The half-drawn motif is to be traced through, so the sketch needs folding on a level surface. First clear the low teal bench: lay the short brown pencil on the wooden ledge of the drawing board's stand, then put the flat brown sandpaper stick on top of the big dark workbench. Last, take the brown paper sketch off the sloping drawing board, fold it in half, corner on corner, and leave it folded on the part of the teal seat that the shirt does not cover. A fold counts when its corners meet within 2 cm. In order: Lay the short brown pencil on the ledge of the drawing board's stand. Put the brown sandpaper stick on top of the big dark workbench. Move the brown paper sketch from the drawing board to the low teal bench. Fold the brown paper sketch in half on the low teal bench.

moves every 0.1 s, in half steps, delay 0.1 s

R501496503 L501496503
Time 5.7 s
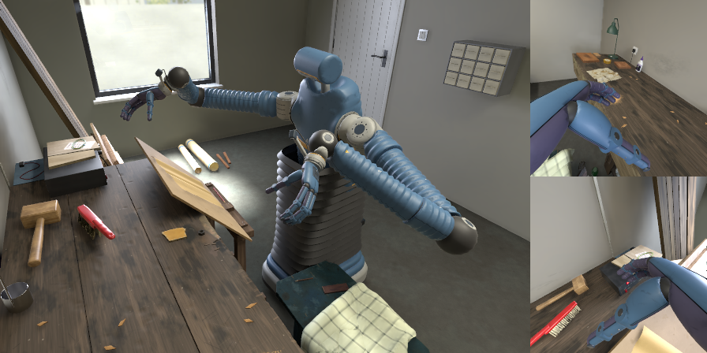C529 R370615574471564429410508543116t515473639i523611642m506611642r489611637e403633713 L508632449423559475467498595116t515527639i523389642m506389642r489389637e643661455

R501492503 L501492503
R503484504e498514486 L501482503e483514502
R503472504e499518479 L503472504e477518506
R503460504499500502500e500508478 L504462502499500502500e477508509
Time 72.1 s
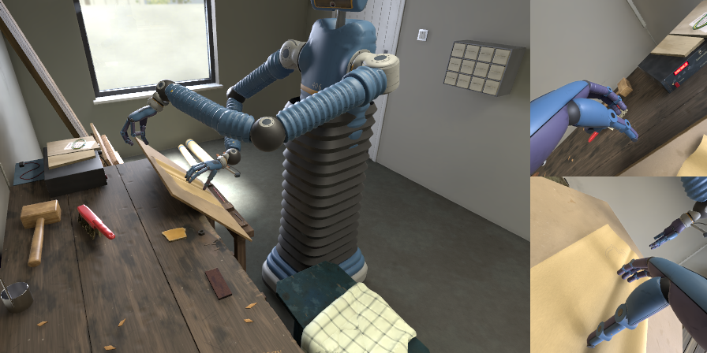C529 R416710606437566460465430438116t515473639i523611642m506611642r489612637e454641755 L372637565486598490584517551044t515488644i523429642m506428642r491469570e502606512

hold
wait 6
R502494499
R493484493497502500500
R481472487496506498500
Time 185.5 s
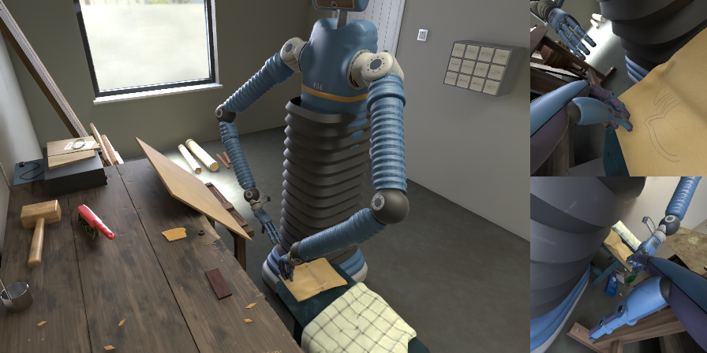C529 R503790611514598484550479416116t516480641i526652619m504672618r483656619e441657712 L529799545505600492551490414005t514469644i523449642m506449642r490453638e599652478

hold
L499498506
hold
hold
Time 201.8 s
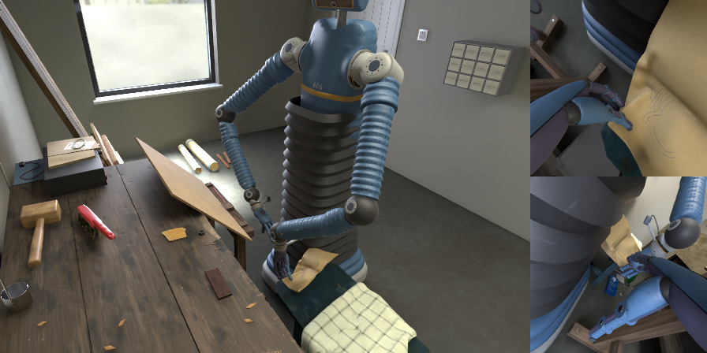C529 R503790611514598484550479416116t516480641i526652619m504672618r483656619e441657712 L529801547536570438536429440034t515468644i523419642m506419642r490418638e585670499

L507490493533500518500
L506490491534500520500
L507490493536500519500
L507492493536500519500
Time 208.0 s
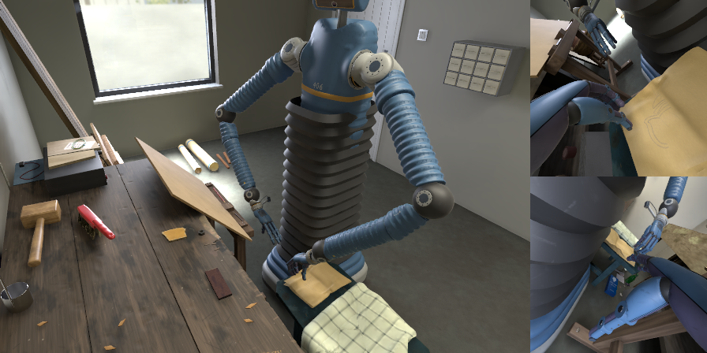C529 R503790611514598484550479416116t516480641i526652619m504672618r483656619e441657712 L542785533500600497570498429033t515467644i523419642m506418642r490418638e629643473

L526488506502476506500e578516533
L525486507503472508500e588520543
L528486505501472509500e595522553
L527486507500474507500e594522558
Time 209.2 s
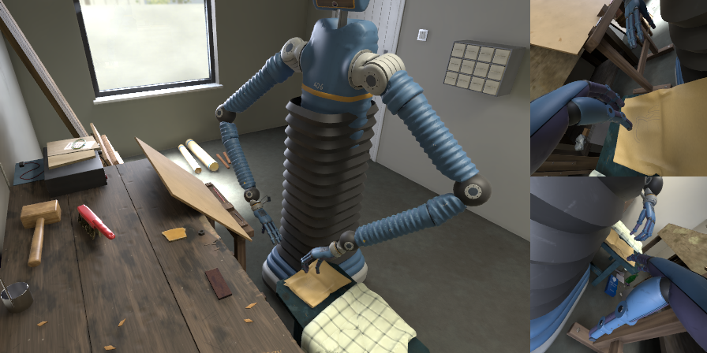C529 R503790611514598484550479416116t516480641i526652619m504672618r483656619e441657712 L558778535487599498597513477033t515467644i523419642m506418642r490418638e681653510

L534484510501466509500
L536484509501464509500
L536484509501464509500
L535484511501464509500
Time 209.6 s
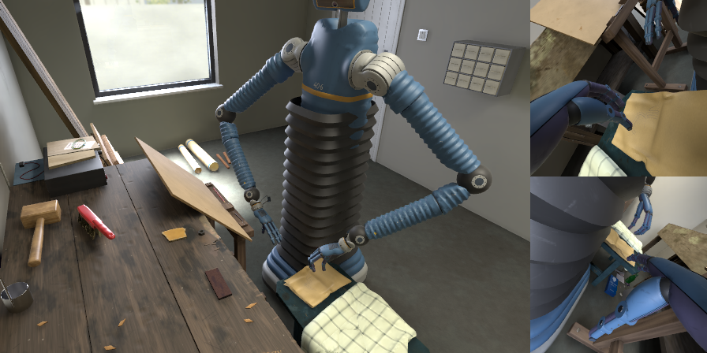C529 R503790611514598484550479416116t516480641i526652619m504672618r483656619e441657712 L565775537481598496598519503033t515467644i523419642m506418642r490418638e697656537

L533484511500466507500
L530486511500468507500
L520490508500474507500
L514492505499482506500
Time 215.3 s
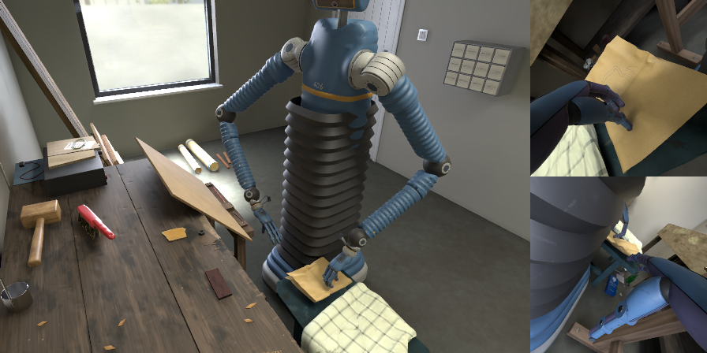C529 R503790611514598484550479416116t516480641i526652619m504672618r483656619e441657712 L582799543503600502584496555033t515467644i523419642m506419642r490417638e690672593

L499498498
hold
hold
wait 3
L500500497500502500500
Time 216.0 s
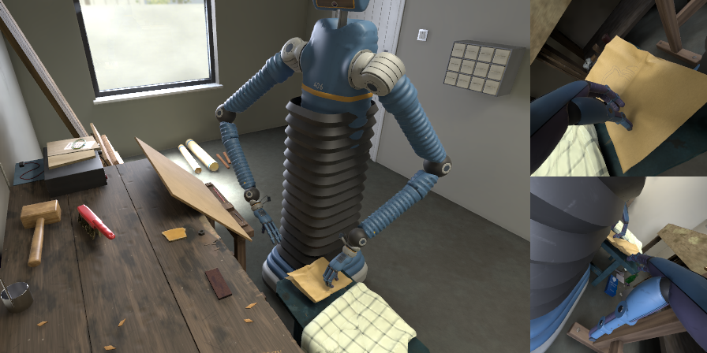C529 R503790611514598484550479416116t516480641i526652619m504672618r483656619e441657712 L582799543503600502584496555033t515467644i523419642m506419642r490417638e690672593

L502500496502504499500
L504500492502504499500
L506500488500504500500
L507500485500506500500
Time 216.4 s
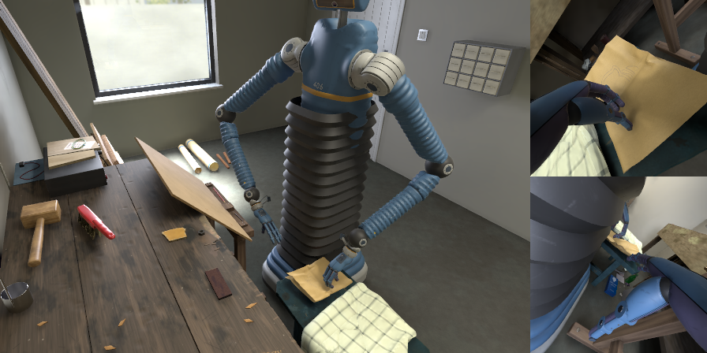C529 R503790611514598484550479416116t516480641i526652619m504672618r483656619e441657712 L582799542504600503585495553033t515467644i523419642m506419642r490417638e691671589

L505500486500506500500
L503500490502504499500
L504500495502504499500
hold
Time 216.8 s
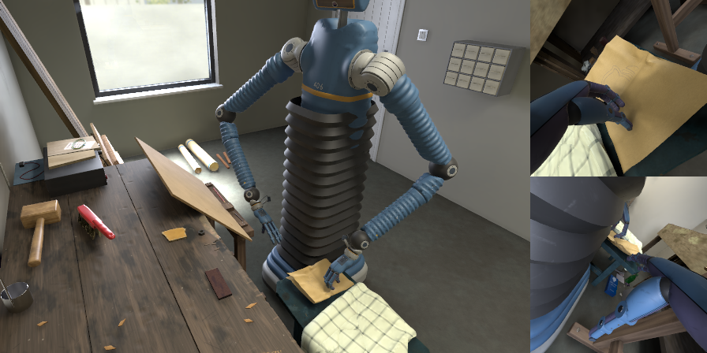C529 R503790611514598484550479416116t516480641i526652619m504672618r483656619e441657712 L583799540504600503587495550033t515467644i523419642m506419642r490417638e692670583

hold
hold
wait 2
L502480499
L503458500500500500500
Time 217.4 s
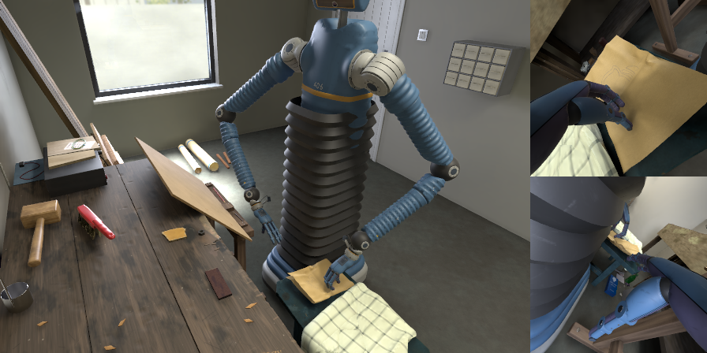C529 R503790611514598484550479416116t516480641i526652619m504672618r483656619e441657712 L583799539504600503587495549033t515467644i523419642m506419642r490417638e693670582

L505442504496500505500
L509438506492498513500
L517448510488498521500
L515472507
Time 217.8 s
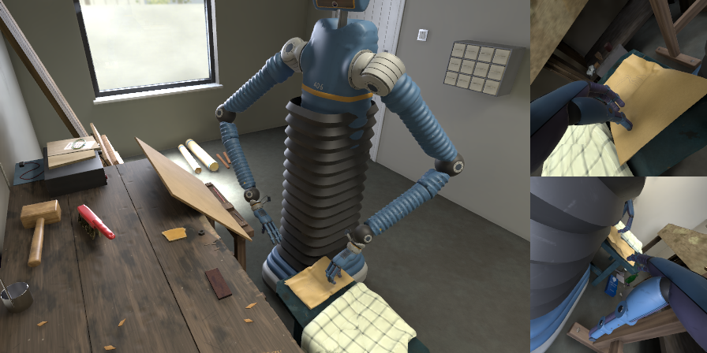C529 R503790611514598484550479416116t516480641i526652619m504672618r483656619e441657712 L584788540500600500587500549034t515467644i523419642m506419642r490417638e699665585

L508492504496500505500
hold
L500500500
L500498500
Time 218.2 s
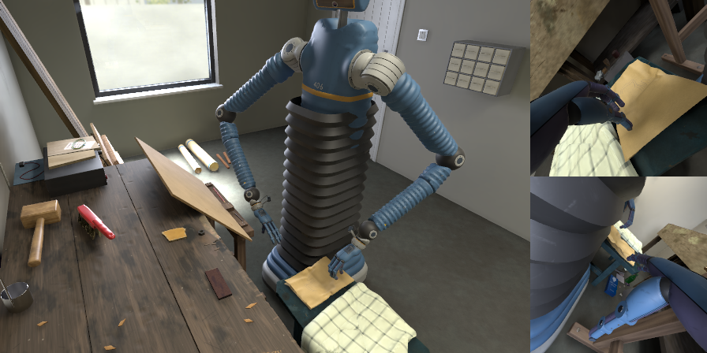C529 R503790611514598484550479416116t516480641i526652619m504672618r483656619e441657712 L586785541493600496587508549034t515467644i523419642m506419642r490417638e701662591

hold
hold
hold
L507496503497500507500
L512490506492500513500
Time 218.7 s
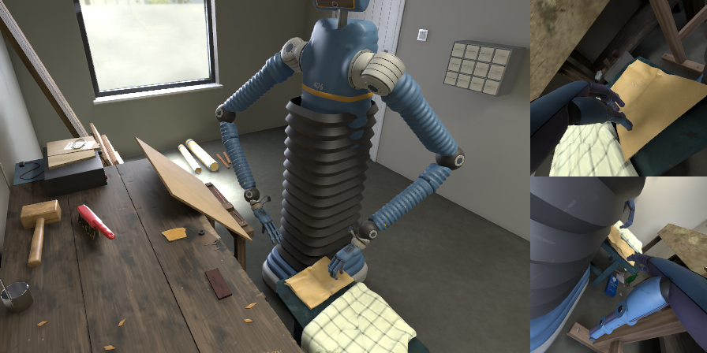C529 R503790611514598484550479416116t516480641i526652619m504672618r483656619e441657711 L586785541493600496587508549034t515467644i523419642m506419642r490417638e701662591

L520486510486498522500
L523484511484498529500
L528482515482498533500
L527480513479498532500
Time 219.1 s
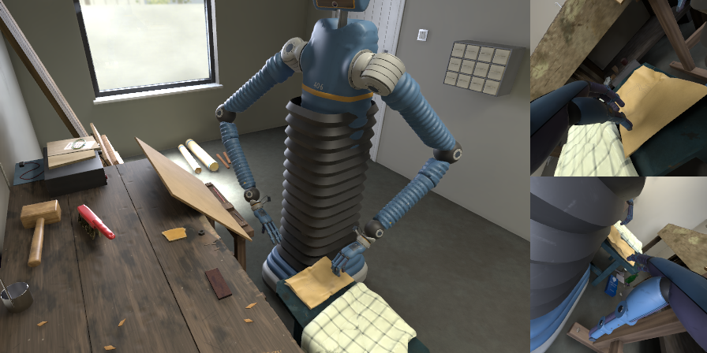C529 R503790611514598484550479416116t516480641i526652619m504672618r483656619e441657712 L588782542479597488584525549034t515467644i523419642m506419642r490417638e702659603

L528484515481498531500
L525484514482500533500
L525486514482500533500
L523486511484498529500
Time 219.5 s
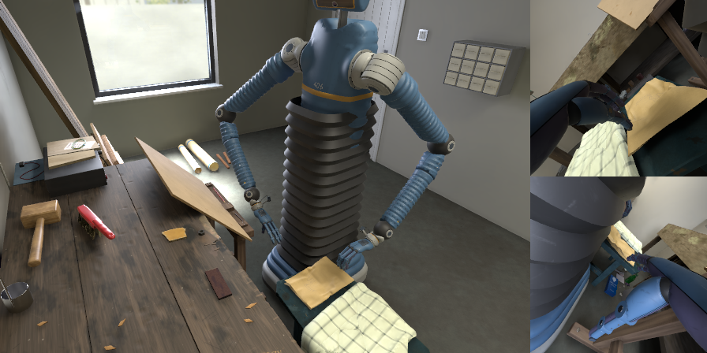C529 R503790611514598484550479416116t516480641i526652619m504672618r483656619e441657712 L593778544457586474575550544034t515467644i523419642m506419642r490417638e700656617

L517490507488498521500
L514492505491498514500
hold
L500498500500500503500
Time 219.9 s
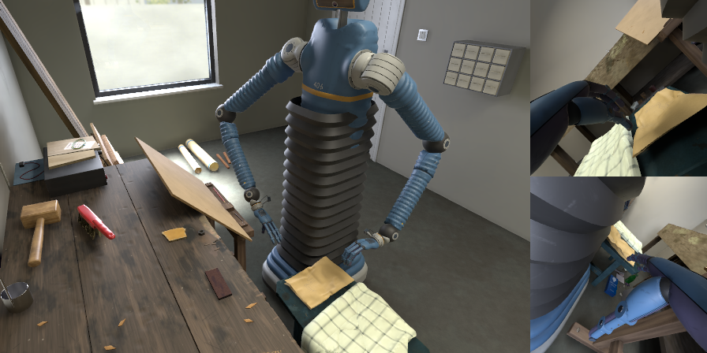C529 R503790611514598484550479416116t516480641i526652619m504672618r483656619e441657712 L596775546444575466564566539034t515467644i523419642m506419642r490417638e697657623

hold
hold
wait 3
L499500498
hold
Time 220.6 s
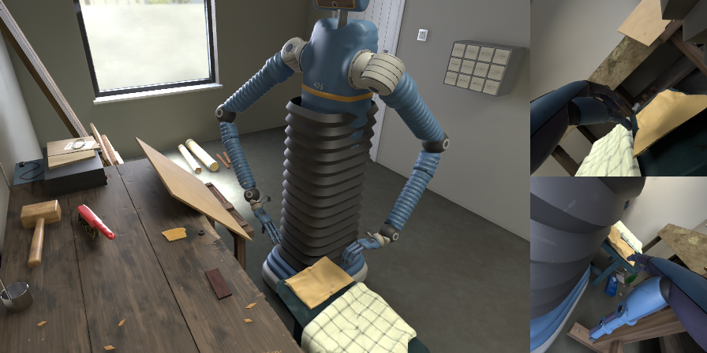C529 R503790611514598484550479416116t516480641i526652619m504672618r483656619e441657712 L596775546443574466564567539034t515467644i523419642m506419642r490417638e697657623

hold
hold
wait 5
L496500495504500495500t500520500i500511500m500511500r500512500
L493502490507498490500t500524500i500508500m500508500r500508500
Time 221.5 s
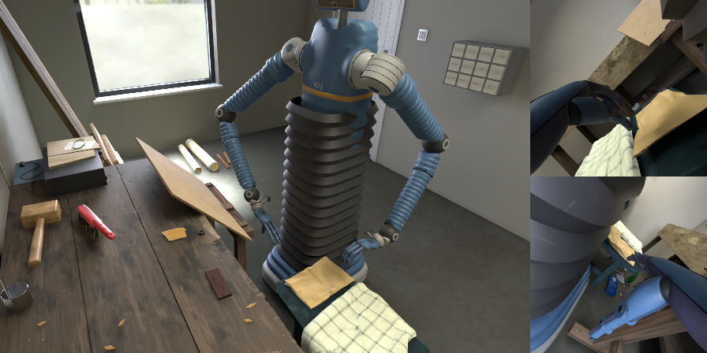C529 R503790611514598484550479416116t516480641i526652619m504672618r483656619e441657712 L596775546443575466564566539034t515468644i523419642m506419642r490418638e696657623

L491506484511498485500t500524499i500502500m500502500r500503499
L489508481514498478500t500513499i500496500m500496500r500496499
L485508476515496477500
L484510474517496476500
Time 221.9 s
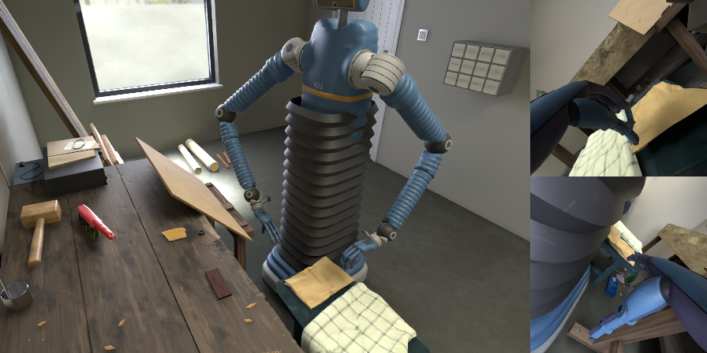C529 R503790611514598484550479416116t516480641i526652619m504672618r483656619e441657712 L594777543454584472571554545056t515494644i523423642m506423642r490423637e698657620

L485510472517496473500
L485510472517496473500
L484512474517496473500
L484512474517498473500
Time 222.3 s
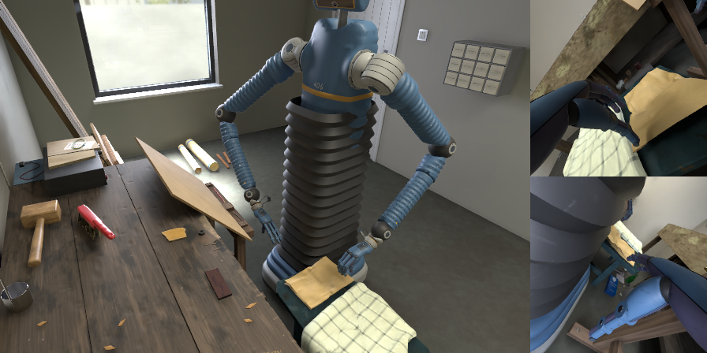C529 R503790611514598484550479416116t516480641i526652619m504672618r483656619e441657712 L592781538472594482578533553058t515495644i523423642m506422642r490422637e700658612

L482510476519498474500
L484510474519496474500
L485510476515496477500
L488508479514498478500
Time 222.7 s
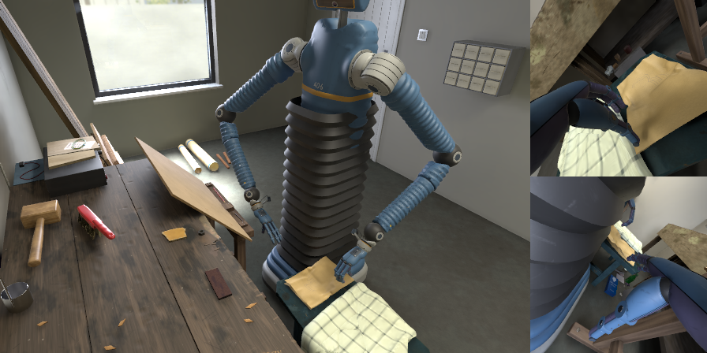C529 R503790611514598484550479416116t516480641i526652619m504672618r483656619e441657712 L589784533491599494581511558058t515495644i523423642m506422642r490422637e700661598

L491506484511498485500
L493504490507498490500
L498502497
L499498498
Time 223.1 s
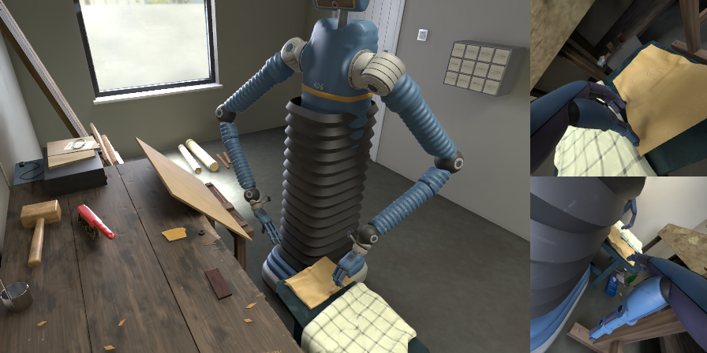C529 R503790611514598484550479416116t516480641i526652619m504672618r483656619e441657712 L588786531501600501581498559058t515495644i523422642m506422642r490422637e699665588

hold
hold
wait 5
L500512500
L501524502
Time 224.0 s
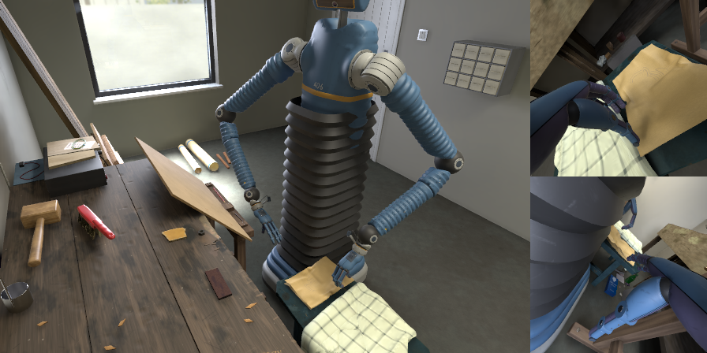C529 R503790611514598484550479416116t516480641i526652619m504672618r483656619e441657712 L588786531501600501581498559058t515495644i523422642m506422642r490422637e699665587

L501530502
L502528503
L504528505
L504524505
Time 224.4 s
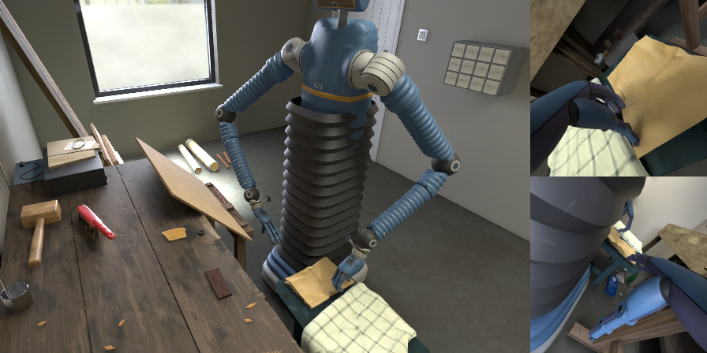C529 R503790611514598484550479416116t516480641i526652619m504672618r483656619e441657712 L588792531501600501581498559058t515495644i523422642m506422642r490422637e696667588

L502522503
L502518503
L502512503
hold
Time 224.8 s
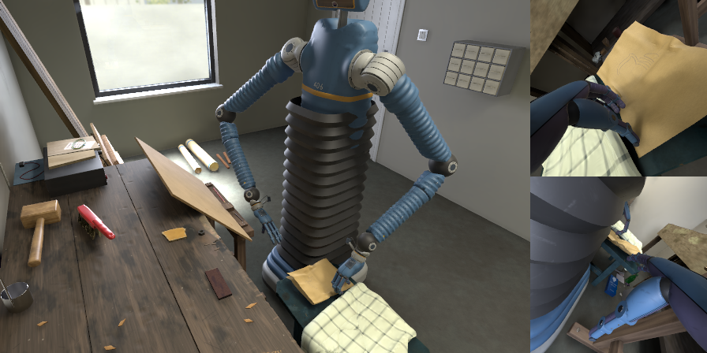C529 R503790611514598484550479416116t516480641i526652619m504672618r483656619e441657712 L589797532501600501581498559058t515495644i523422642m506422642r490422637e694669589

hold
L500498500
hold
hold
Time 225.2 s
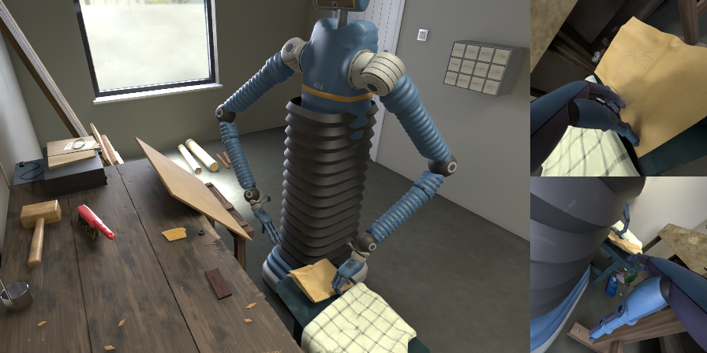C529 R503790611514598484550479416116t516480641i526652619m504672618r483656619e441657712 L589797532501600501581498559058t515495644i523422642m506422642r490422637e693669589

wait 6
L501500502
L501504502
L502508499
L502510499
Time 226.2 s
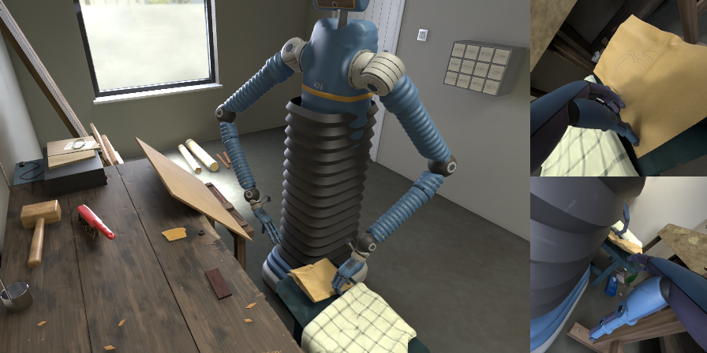C529 R503790611514598484550479416116t516480641i526652619m504672618r483656619e441657712 L589798532501600501581498559058t515495644i523423642m506422642r490422637e693669589

L500510500
L500510500
L500498500m500499500
Li500498500
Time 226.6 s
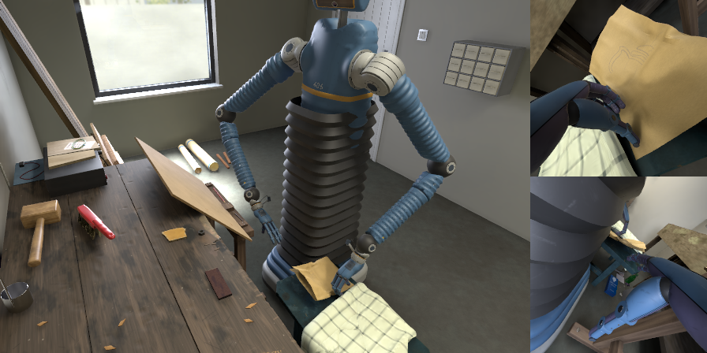C529 R503790611514598484550479416116t516480641i526652619m504672618r483656619e441657712 L589799532501600501581498559058t515496643i523423642m506423642r490422637e692670589

Lm500499500
hold
hold
Li500499501
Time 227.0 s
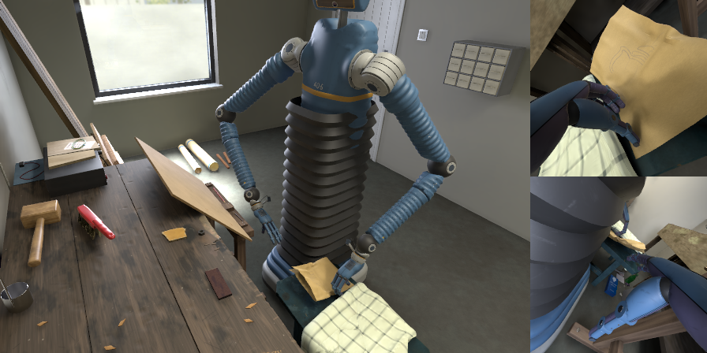C529 R503790611514598484550479416116t516480641i526652619m504672618r483656619e441657712 L589799532501600501581498559058t515495643i523422642m506422642r490422637e693670589

hold
Li500500501m500499501
hold
hold
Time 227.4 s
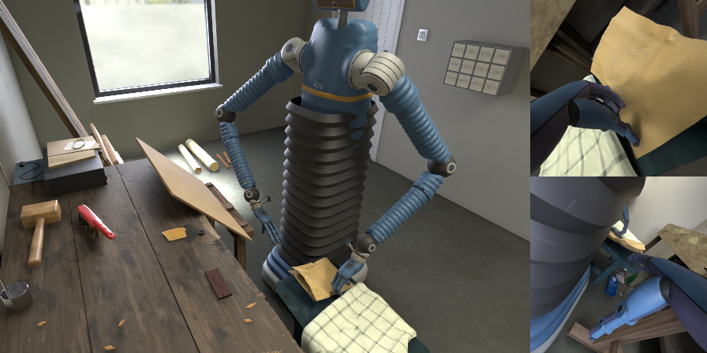C529 R503790611514598484550479416116t516480641i526652619m504672618r483656619e441657712 L589799532501600501581498559058t515495643i523422643m506422642r490422637e693670589

hold
Li500500499m500499500
L501500502
hold
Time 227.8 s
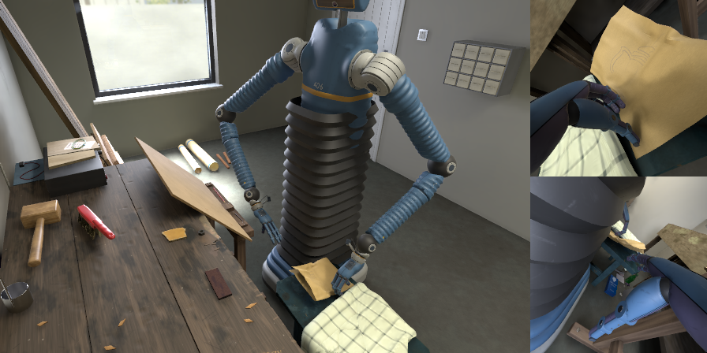C529 R503790611514598484550479416116t516480641i526652619m504672618r483656619e441657712 L589799532501600501581498559058t515495643i523422642m506422642r490422637e693670589

hold
hold
hold
hold
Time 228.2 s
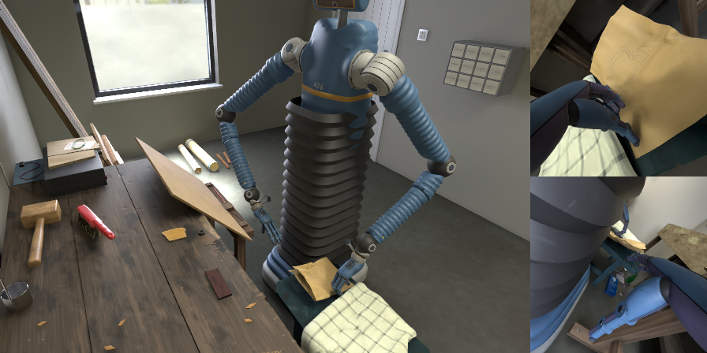C529 R503790611514598484550479416116t516480641i526652619m504672618r483656619e441657712 L589799532501600501581498559058t515495644i523422642m506422642r490422637e693670589

hold
hold
hold
Lm501500500
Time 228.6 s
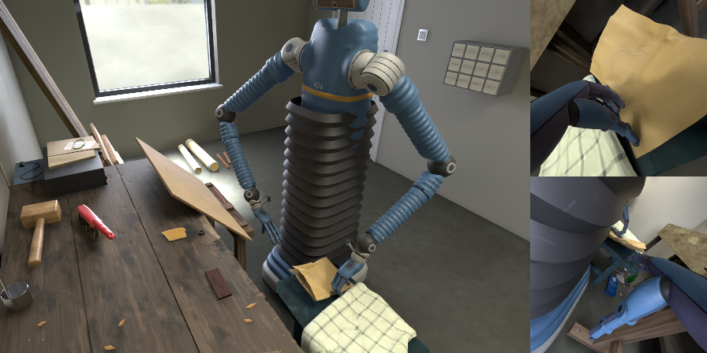C529 R503790611514598484550479416116t516480641i526652619m504672618r483656619e441657712 L589799532501600501581498559058t515495644i523422642m506422642r490422637e693670589

L499498498t500505499i500496500m501496500r500496500
L498500497498502501500t501509499i500493501m501491500r500492500
L495500496t501513497i500490500m500486499r500490500
L495498496t500511498i500488500m500483499r500489500
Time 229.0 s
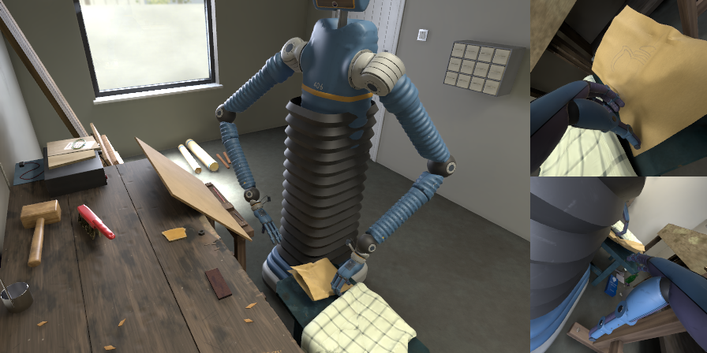C529 R503790611514598484550479416116t516480641i526652619m504672618r483656619e441657712 L589799532501600500581499559068t515501643i523418642m507417642r490416637e692670589

L494498495t499510501i500485500m499482499r500489500
L494498495t500505501i500483499m499482499r500489500
L494498495t500512499i499483499m499483499r500489500
L494498495t500512497i500486499m500485499r500489500
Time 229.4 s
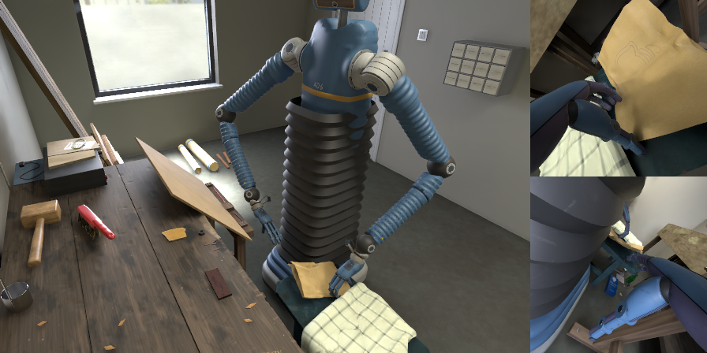C529 R503790611514598484550479416116t516480641i526652619m504672618r483656619e441657712 L587799531501600500581499559101t515512643i523399642m506394641r490402637e692671588

L494498495t500513497i500493501m500486499r500489500
L492498496t500509497m500490499r500492500
L495500496m500495500
L495500496i500501500m500505502r500498500
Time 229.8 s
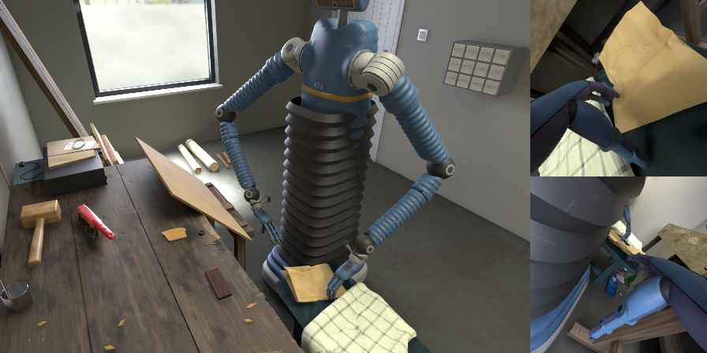C529 R503790611514598484550479416116t516480641i526652619m504672618r483656619e441657712 L586799530501600500581499559116t515526639i523388642m506378640r490389637e691671587

L495498496m500509502
L494498495m500510502
L495498496m500508501
L495498496m500505501
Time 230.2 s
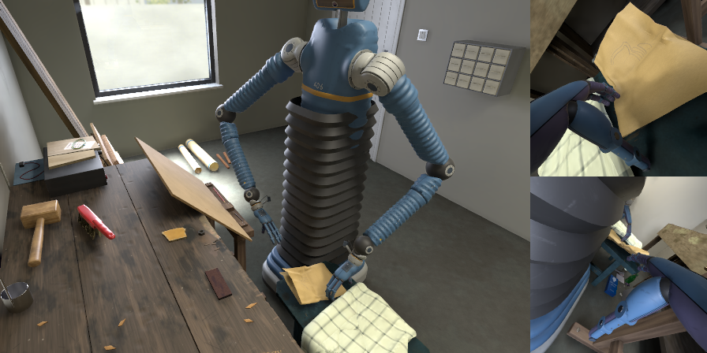C529 R503790611514598484550479416116t516480641i526652619m504672618r483656619e441657712 L585799529501600500581499559116t515527639i523389642m506387642r490388637e690672586

L495498496m500504501
L494498495
L492500496
L492500496
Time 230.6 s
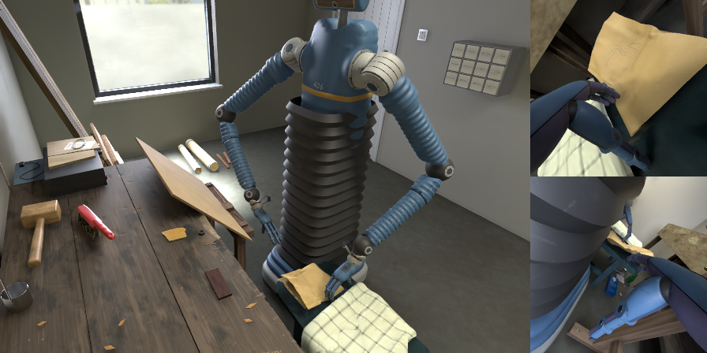C529 R503790611514598484550479416116t516480641i526652619m504672618r483656619e441657712 L583799528501600500581499559116t515527639i523389642m506391643r490388637e690673586

L495498496m500499500
hold
Lm500498500
hold
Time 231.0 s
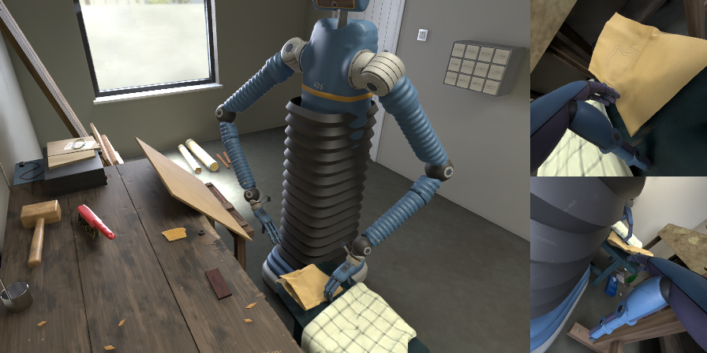C529 R503790611514598484550479416116t516480641i526652619m504672618r483656619e441657712 L582799527501600500581499559116t515527639i523389642m506391642r490388637e689673585

Lm500498500
hold
hold
hold
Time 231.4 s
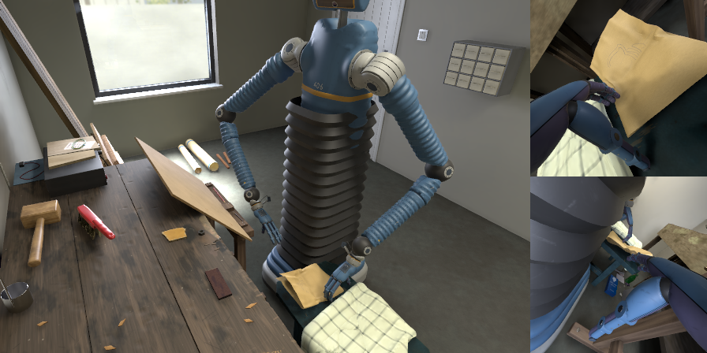C529 R503790611514598484550479416116t516480641i526652619m504672618r483656619e441657712 L582799527501600500581499559116t515527639i523389642m506389642r490388637e689673585

hold
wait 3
Lm500499499
hold
hold
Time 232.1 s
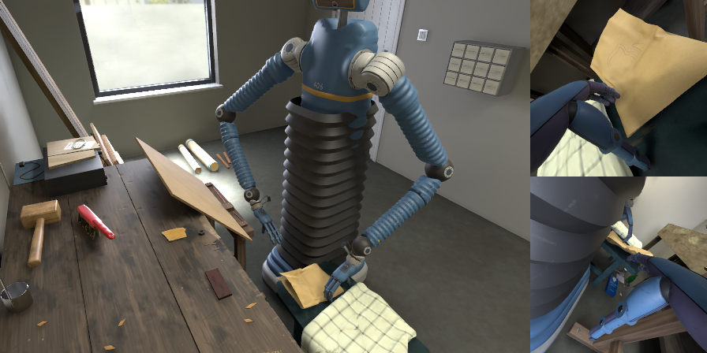C529 R503790611514598484550479416116t516480641i526652619m504672618r483656619e441657712 L582799527501600500581499559116t515527639i523389642m506389642r490388637e689673585

hold
hold
Lm500500501
hold
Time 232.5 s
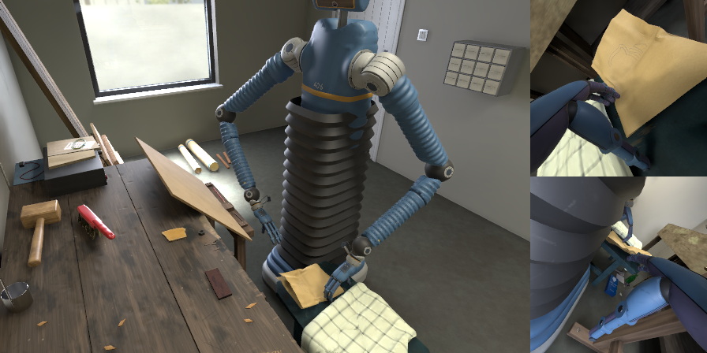C529 R503790611514598484550479416116t516480641i526652619m504672618r483656619e441657712 L582799527501600500581499559116t515527639i523389642m506388641r490388637e689673585

hold
Lm500501500
hold
hold
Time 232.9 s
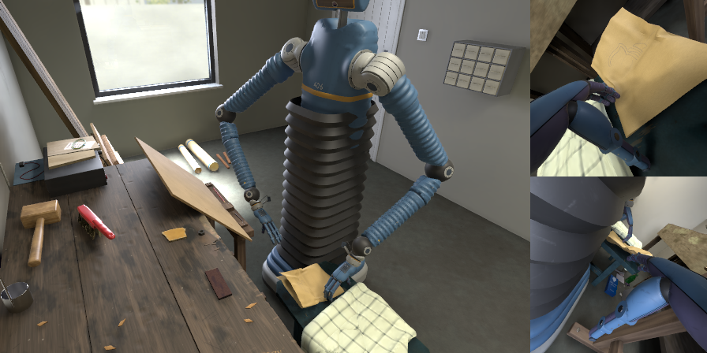C529 R503790611514598484550479416116t516480641i526652619m504672618r483656619e441657712 L582799527501600500581499559116t515527639i523389642m506388642r490388637e689673585

hold
hold
L504500502
L506502505
